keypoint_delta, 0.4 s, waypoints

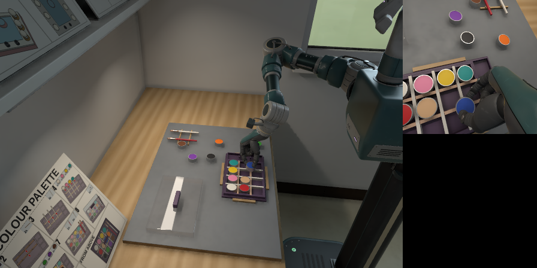R 190 740 869, 4 90 -43, -60 36 71, 13, tips 15 27 124, 15 65 125, 7 45 63, -10 43 56, -22 42 51. Base. Camera 798, 1 57 82, 100 -1 0

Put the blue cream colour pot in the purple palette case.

R500500500502498497497501503t500497500i500503500m500500500r500500500l500500500 B500500500
